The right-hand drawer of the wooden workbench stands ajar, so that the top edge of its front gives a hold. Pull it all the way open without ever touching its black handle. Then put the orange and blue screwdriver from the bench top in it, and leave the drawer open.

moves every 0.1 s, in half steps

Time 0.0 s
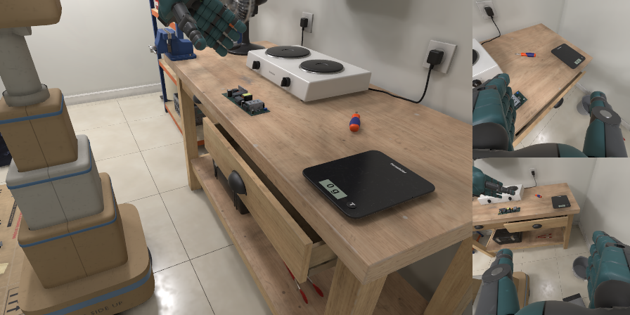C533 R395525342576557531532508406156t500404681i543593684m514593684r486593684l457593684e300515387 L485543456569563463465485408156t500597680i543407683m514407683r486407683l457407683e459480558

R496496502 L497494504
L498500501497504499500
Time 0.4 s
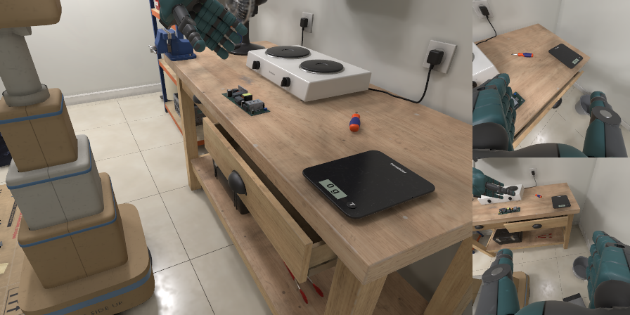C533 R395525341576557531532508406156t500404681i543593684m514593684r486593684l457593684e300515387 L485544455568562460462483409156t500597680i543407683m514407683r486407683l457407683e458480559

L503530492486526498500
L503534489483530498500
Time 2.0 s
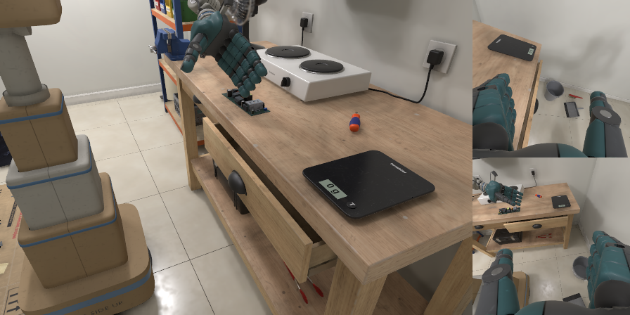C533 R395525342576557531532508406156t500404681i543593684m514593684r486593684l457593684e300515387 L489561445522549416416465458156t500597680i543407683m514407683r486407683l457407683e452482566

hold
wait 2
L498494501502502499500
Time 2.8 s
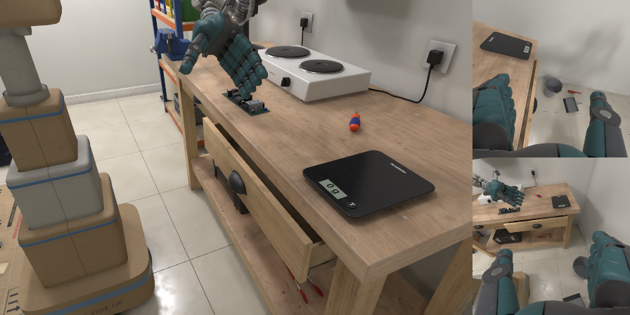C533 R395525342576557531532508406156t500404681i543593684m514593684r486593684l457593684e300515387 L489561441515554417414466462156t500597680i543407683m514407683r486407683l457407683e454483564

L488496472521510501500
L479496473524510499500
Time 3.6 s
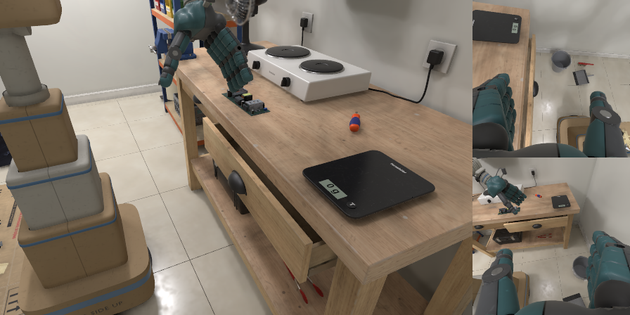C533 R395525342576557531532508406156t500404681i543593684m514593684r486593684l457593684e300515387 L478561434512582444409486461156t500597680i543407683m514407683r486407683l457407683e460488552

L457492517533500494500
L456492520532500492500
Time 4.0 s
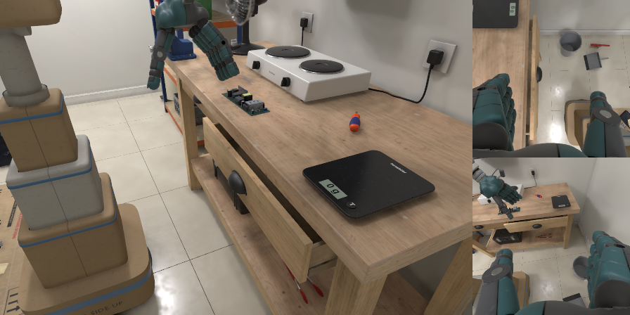C533 R395525342576557531532508406156t500404681i543593684m514593684r486593684l457593684e300515387 L470560438516591462409499459156t500597680i543407683m514407683r486407683l457407683e460501545

L455492526531498495500
L464492521525500496500
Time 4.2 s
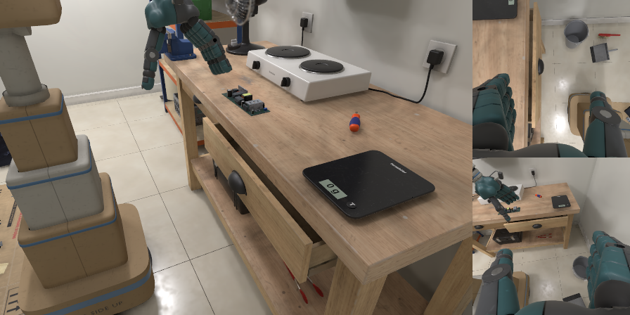C533 R395525342576557531532508406156t500404681i543593684m514593684r486593684l457593684e300515387 L465559441520595475410508458156t500597680i543407683m514407683r486407683l457407683e457510540

L473494514517502498500
L484498508
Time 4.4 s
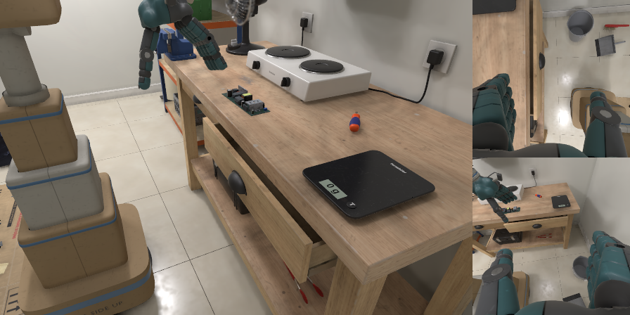C533 R395525341576557531532508406156t500404681i543593684m514593684r486593684l457593684e300515387 L463559443521596481410511459156t500597680i543407683m514407683r486407683l457407683e455516535

hold
L497498504503500501500
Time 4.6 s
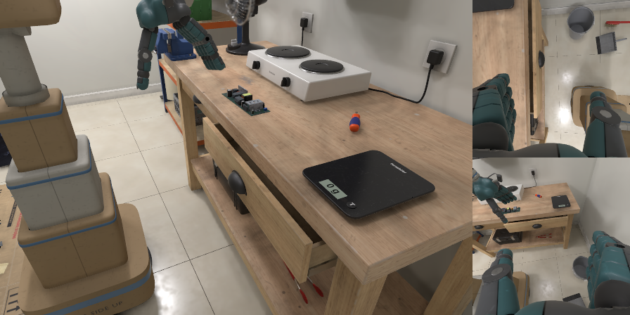C533 R395525341576557531532508406156t500404681i543593684m514593684r486593684l457593684e300515387 L462559443521596481409512459156t500597680i543407683m514407683r486407683l457407683e455517535

hold
L496496502500500500500
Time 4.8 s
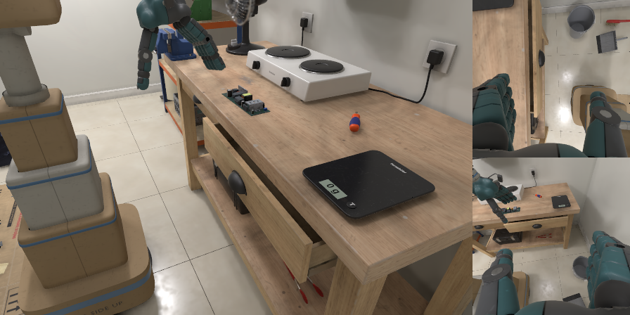C533 R395525342576557531532508406156t500404681i543593684m514593684r486593684l457593684e300515387 L462559443521596483410512459156t500597680i543407683m514407683r486407683l457407683e455518534

hold
hold
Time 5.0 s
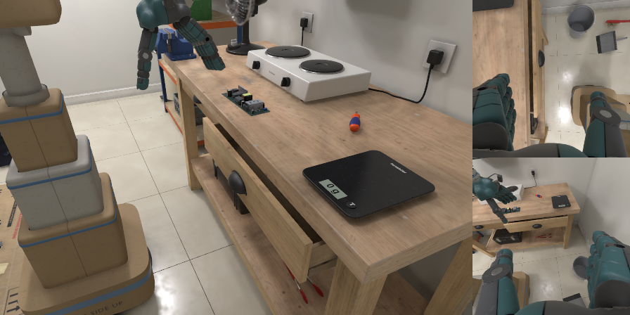C533 R395525342576557531532508406156t500404681i543593684m514593684r486593684l457593684e300515387 L462559443520596482409512459156t500597680i543407683m514407683r486407683l457407683e455518534

hold
hold
L497494504
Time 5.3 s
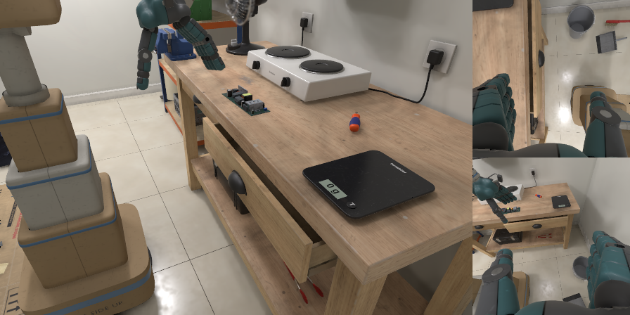C533 R395525342576557531532508406156t500404681i543593684m514593684r486593684l457593684e300515387 L462559443520596482409512459156t500597680i543407683m514407683r486407683l457407683e455518534

L496492505
hold
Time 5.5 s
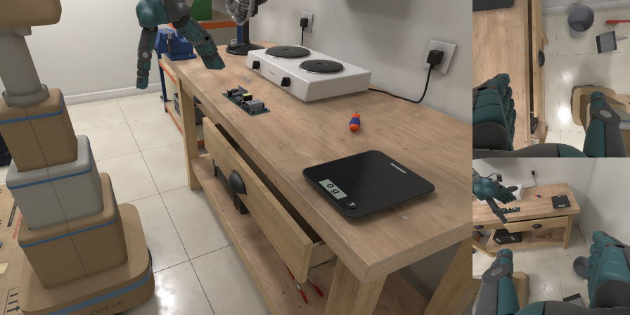C533 R395525342576557531532508406156t500404681i543593684m514593684r486593684l457593684e300515387 L462558443520596482410512459156t500597680i543407683m514407683r486407683l457407683e455517534

hold
hold
R496502502 L498500501
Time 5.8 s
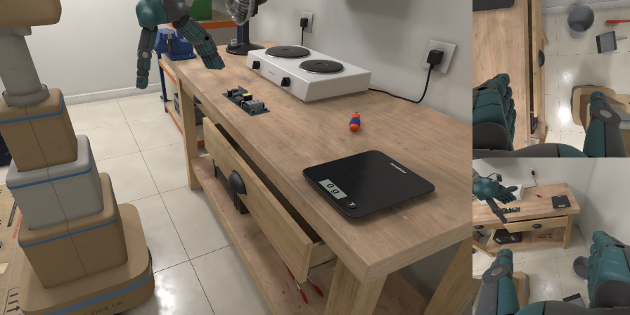C533 R395525342576557531532508406156t500404681i543593684m514593684r486593684l457593684e300515387 L462558443520596482409512459156t500597680i543407683m514407683r486407683l457407683e455517535

R496514502e505508497 L498512501e497526490
R496528505e507524496 L497526504e500538491
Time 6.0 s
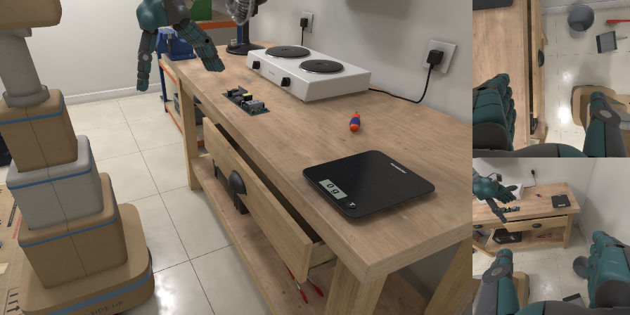C533 R395528342576557531532508406156t500404681i543593684m514593684r486593684l457593684e300516387 L462561443520596482409512459156t500597680i543407683m514407683r486407683l457407683e455518534

R496540505e505536497 L497540504e497550490
R496546502e506538499 L498548501e491560491
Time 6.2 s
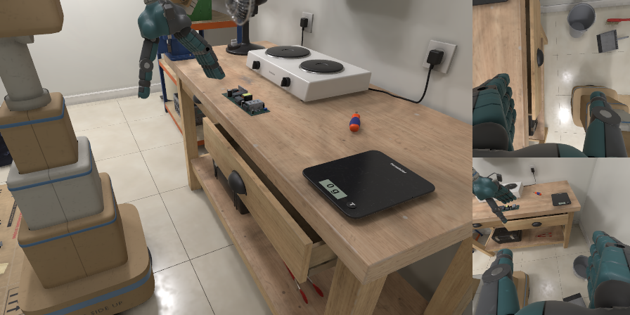C533 R395533342576557531532508406156t500404681i543593684m514593684r486593684l457593684e300521387 L462566443520596482409512459156t500597680i543407683m514407683r486407683l457407683e455523535

R496548502e505538497 L498546501e491560491
R496540502e507534496 L496538502e495552491
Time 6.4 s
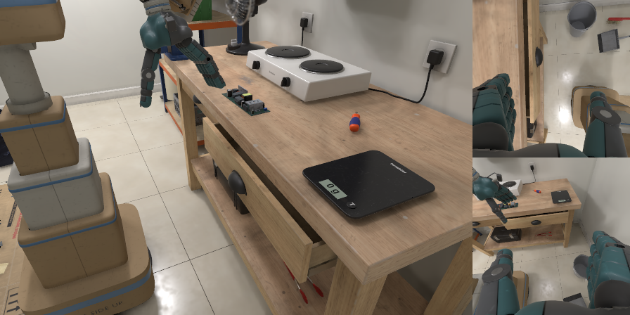C533 R395539342576557531532508406156t500404681i543593684m514593684r486593684l457593684e300526387 L462572443520596482409512459156t500597680i543407683m514407683r486407683l457407683e454529535

R496536502e507532496 L496536502e497548490
R496536502e507532496 L497536504e500548491
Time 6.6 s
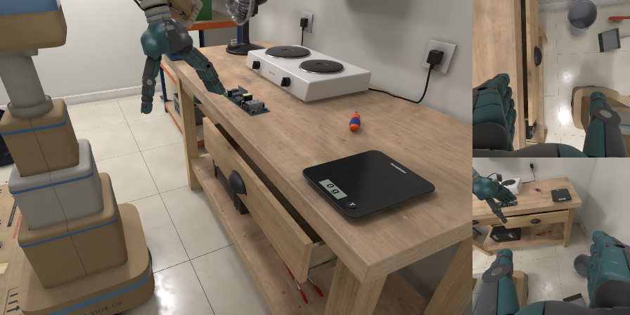C533 R395543342576557531532508406156t500404681i543593684m514593684r486593684l457593684e300530387 L462576443520596482409512459156t500597680i543407683m514407683r486407683l457407683e454533535

R496538502e507534496 L497538504e498548492
R496536502e507534496 L498536501e500546491
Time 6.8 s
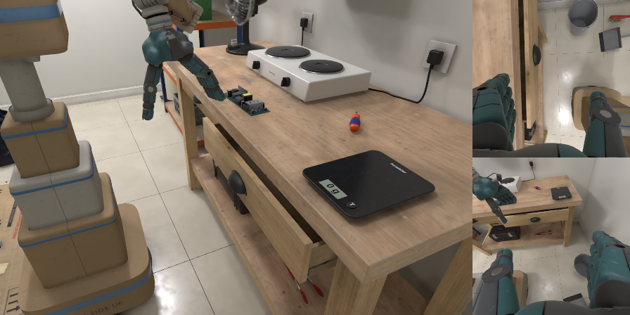C533 R395547342576557531532508406156t500404681i543593684m514593684r486593684l457593684e300535387 L462580444520596482409512459156t500597680i543407683m514407683r486407683l457407683e454538535

R496538502e507534496 L498538501e499548489
R496538502e507534496 L498536501e500548491
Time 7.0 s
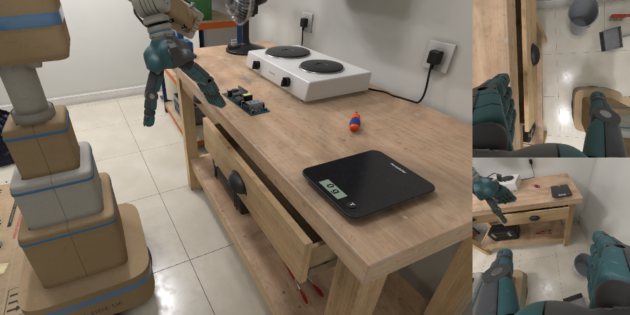C533 R395552342576557531532508406156t500404681i543593684m514593684r486593684l457593684e300540387 L462585443520596482409512459156t500597680i543407683m514407683r486407683l457407683e454542535

R496536502e506534495 L496536502e500546491
R497528504e506532495 L496528502e507536492
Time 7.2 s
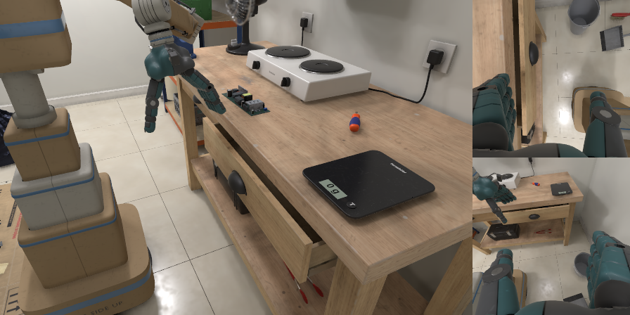C533 R395557342576557531532508406156t500404681i543593684m514593684r486593684l457593684e300544387 L461590443520596482409511459156t500597680i543407683m514407683r486407683l457407683e454546535

R497516504e505522493 L499516503e509524491
hold
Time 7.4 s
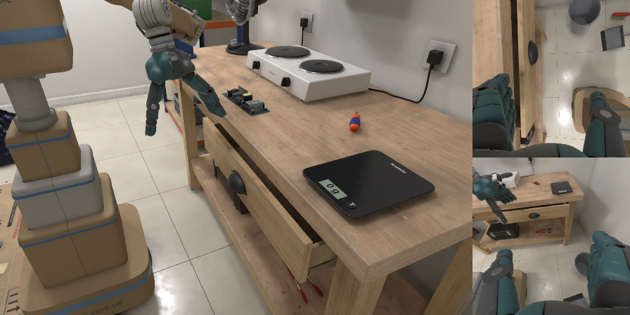C533 R395558342576557531532508406156t500404681i543593684m514593684r486593684l457593684e300548387 L462591443521596482410512459156t500597680i543407683m514407683r486407683l457407683e456548535

hold
hold
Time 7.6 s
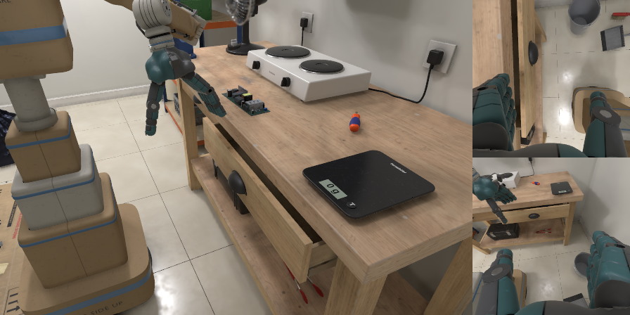C533 R395558342576557531532508406156t500404681i543593684m514593684r486593684l457593684e300548387 L462591443520596482409512459156t500597680i543407683m514407683r486407683l457407683e456548535

hold
hold
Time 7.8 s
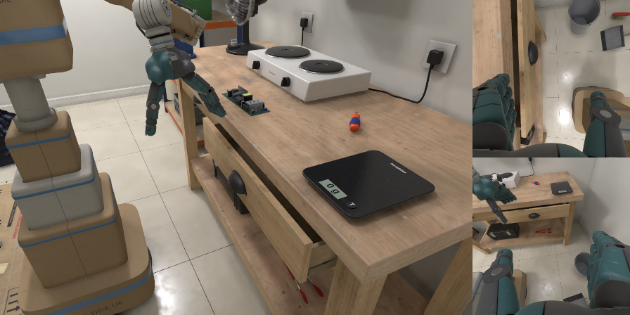C533 R395558342576557531532508406156t500404681i543593684m514593684r486593684l457593684e300548387 L462591443520596482409512459156t500597680i543407683m514407683r486407683l457407683e456548535

L502508504
L507520505
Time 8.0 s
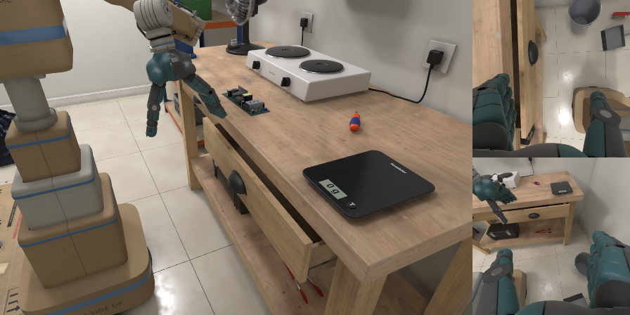C533 R395558342576557531532508406156t500404681i543593684m514593684r486593684l457593684e300548387 L462592444520596482409512459156t500597680i543407683m514407683r486407683l457407683e456548535

R496496502 L514536509499502503500
L519548511
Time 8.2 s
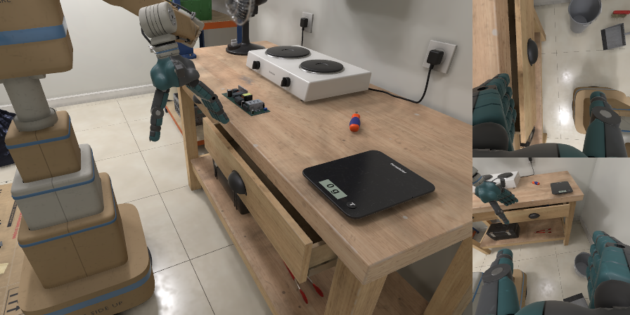C533 R395558342576557531532508406156t500404681i543593684m514593684r486593684l457593684e300548387 L464597444519597482409511460156t500597680i543407683m514407683r486407683l457407683e454550537

L522550511499500503500
L520546512
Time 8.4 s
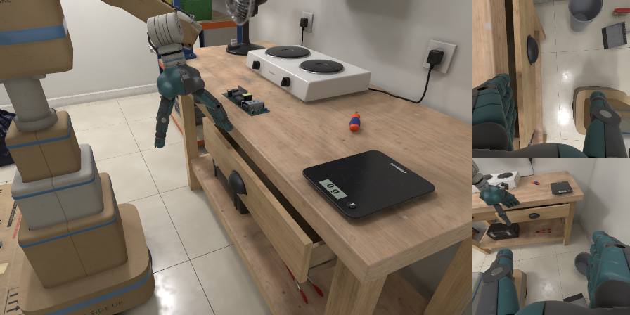C533 R395558342576557531532508406156t500404681i543593684m514593684r486593684l457593684e300548387 L467603445518597482409509460156t500597680i543407683m514407683r486407683l457407683e452552538

L516540510498500501500
L511532508
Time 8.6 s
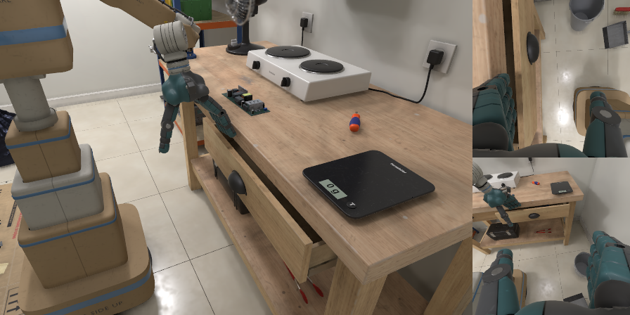C533 R395558342576557531532508406156t500404681i543593684m514593684r486593684l457593684e300548387 L469608446517597482409509460156t500597680i543407683m514407683r486407683l457407683e450553540

L505526506
L499522503
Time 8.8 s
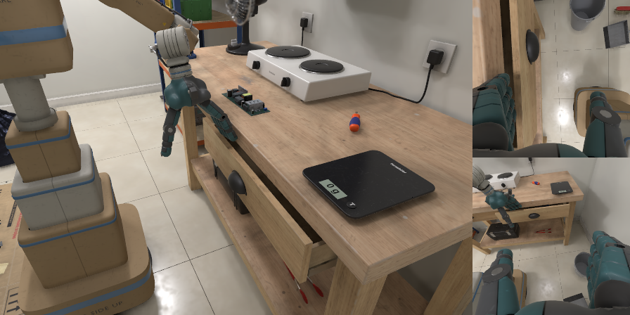C533 R395558342576557531532508406156t500404681i543593684m514593684r486593684l457593684e300548387 L469611447518597481409509460156t500597680i543407683m514407683r486407683l457407683e448555541

L498518501
L498520501
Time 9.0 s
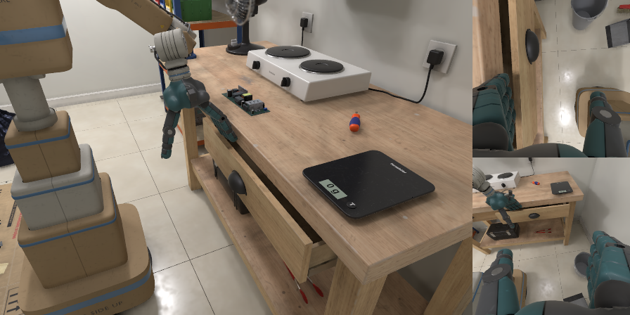C533 R395558342576557531532508406156t500404681i543593684m514593684r486593684l457593684e300548387 L469612446519597483409511460156t500597680i543406683m514406683r486406683l457406683e446558540

L499518503
hold
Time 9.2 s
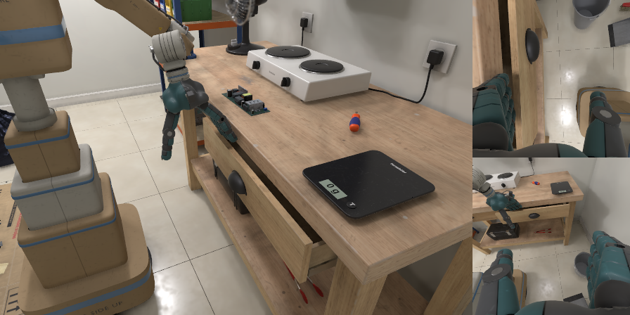C533 R395558342576557531532508406156t500404681i543593684m514593684r486593684l457593684e301548387 L469612446521596484409513460156t500597680i543406683m514406683r486406683l457406683e445560539

hold
Lr500502501l500502501
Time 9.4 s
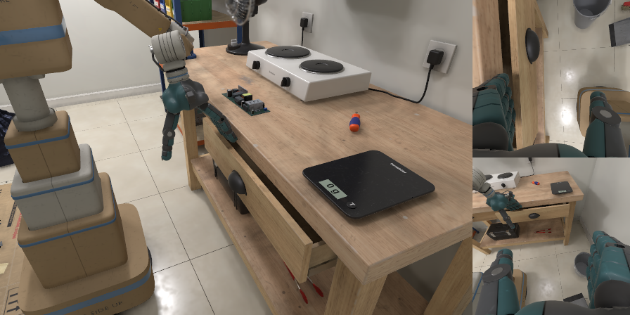C533 R395558342576557531532508406156t500404681i543593684m514593684r486593684l457593684e301548387 L469612446521596484409513460156t500597680i543406683m514406683r486406683l457406683e445560538

L499512503
L491514500492502511500
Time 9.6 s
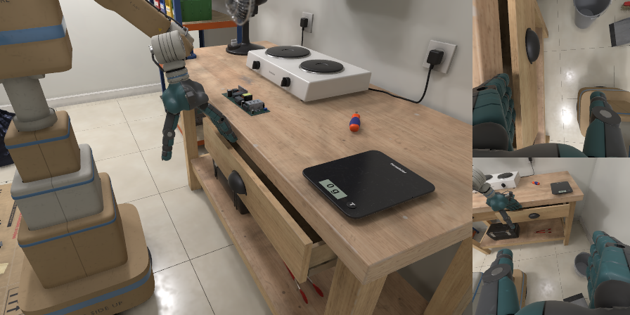C533 R395558342576557531532508406156t500404681i543593684m514593684r486593684l457593684e301548387 L469612446521596484409513460156t500597680i543406683m514406683r486406683l457406683e444561538

L482514496491502514500
L468512490489500517500
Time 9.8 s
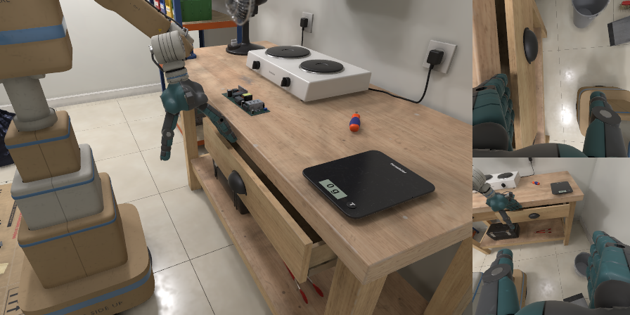C533 R395558342576557531532508406156t500404681i543593684m514593684r486593684l457593684e301548387 L468612446520597484409512461156t500597680i543402681m514402681r486402681l457402681e444561538

L450506481485498523500r500504502l500506503
L429496471481498532500l500509504
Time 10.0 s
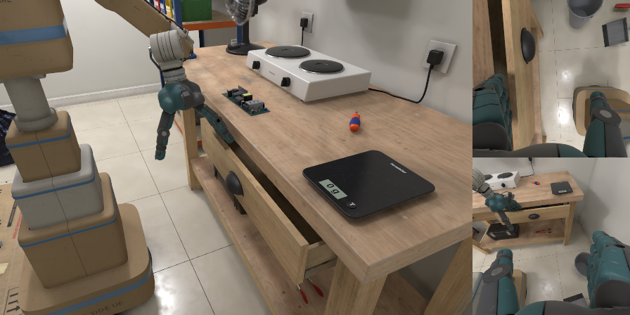C533 R396558342576557531532508406156t500404681i543593684m514593684r486593684l457593684e301548387 L463612444515597482408507461156t500597680i543399680m514399680r486399680l457399680e444562537

L413486466477498539500l500512505
L407480462474498542500l500514506
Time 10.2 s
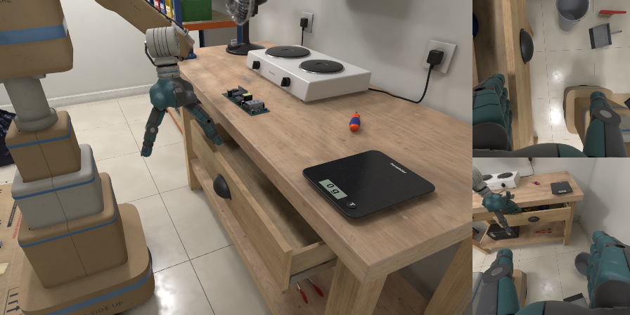C533 R395558342576557531532508406156t500404681i543593684m514593684r486593684l457593684e300548387 L455609441506597477408496461156t500597680i543399680m514399680r486399680l457399680e444561537

L409480463474496545500l500516506
R499496503 L409480463472496546500r500507503l500516506
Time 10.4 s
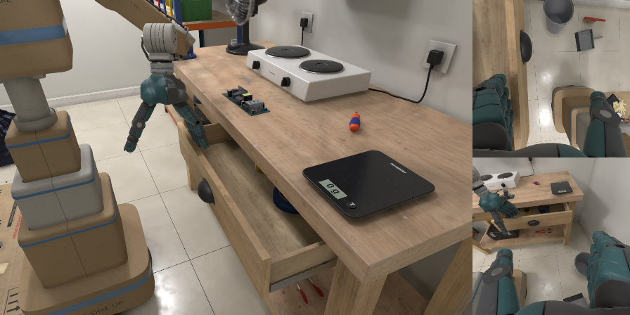C533 R395558342576557531532508406156t500404681i543593684m514593684r486593684l457593684e300548387 L446606437494595471410482461156t500597680i543402681m514402681r486402681l457402681e445560537

L409484463472496546500l500516506
L404484462474496538500l500516506
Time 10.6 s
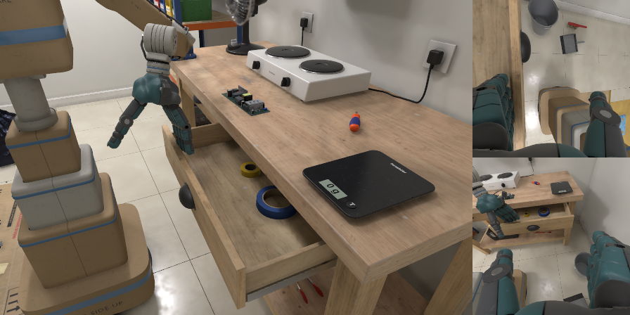C533 R396558342576557531532508406156t500404681i543593684m514593684r486593684l457593684e300548387 L437604433482591463413467462156t500597680i543405683m514405683r486405683l457405683e445560538

L401484461480498526500l500515505
L398490460486498516500l500514505
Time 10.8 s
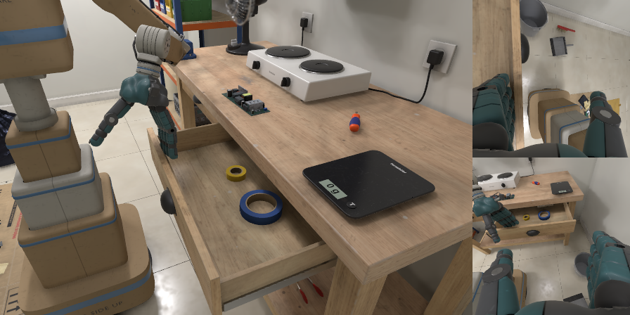C533 R395558342576557531532508406156t500404681i543593684m514593684r486593684l457593684e300548387 L428603429476588458416460464156t500597680i543406683m514406683r486406683l457406683e440566537

L398496460491498509500
R496498502 L407498463
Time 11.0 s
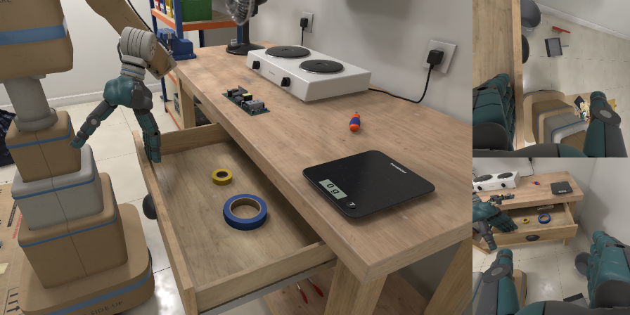C533 R395558342576557531532508406156t500404681i543593684m514593684r486593684l457593684e300548387 L418603425475586456416458464156t500597680i543407684m514407684r486407684l457407684e428576531

L417498466496498505500
L434500473
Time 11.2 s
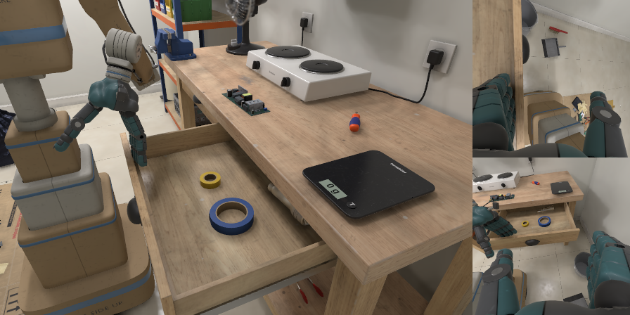C533 R395558342576557531532508406156t500404681i543593684m514593684r486593684l457593684e300548387 L412603422475586455417458464156t500597680i543407684m514407684r486407684l457407684e414584523

L450498481
L464498487
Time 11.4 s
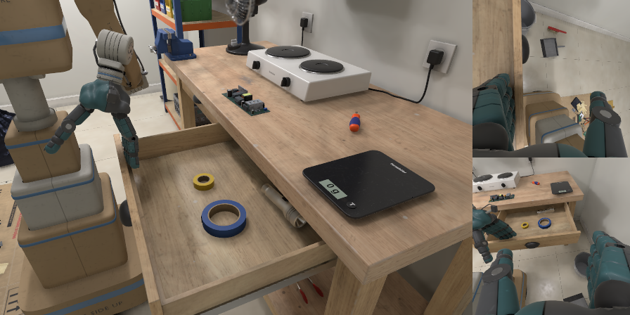C533 R395558342576557531532508406156t500404681i543593684m514593684r486593684l457593684e301548387 L407603420476586455417458464156t500597680i543405683m514406683r486406683l457405683e405587519

L470496490
L476496492
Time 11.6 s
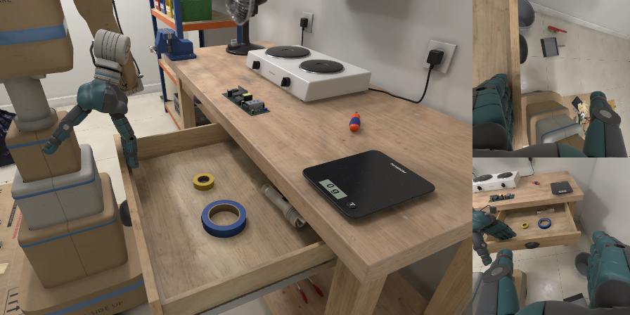C533 R396558342576557531532508406156t500404681i543593684m514593684r486593684l457593684e301548387 L406603419476587456416459465156t500597680i543403682m514403682r486403682l457403682e401588516

L478496493l500517506
hold
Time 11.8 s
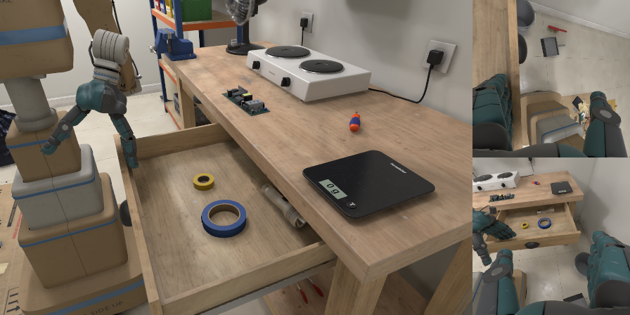C533 R395558342576557531532508406156t500404681i543593684m514593684r486593684l457593684e300548387 L405603419477587456415460465156t500597680i543402682m514402682r486402682l457402682e399589515

R496496502 Ll500519507
L484494495t500497500i500507502m500507502r500507502l500513505
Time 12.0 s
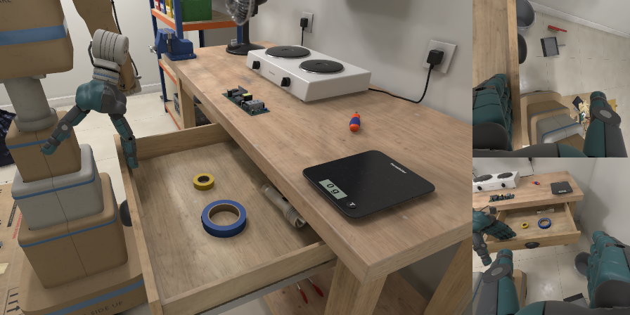C533 R395558342576557531532508406156t500404681i543593684m514593684r486593684l457593684e300548387 L405603419477587456415460465156t500596680i543402682m514402682r486402682l457402681e399589515

L488484495t500491500i500513502m500513502r500513502l500507503
L495470498t500488500i500517502m500517502r500517502l500505502
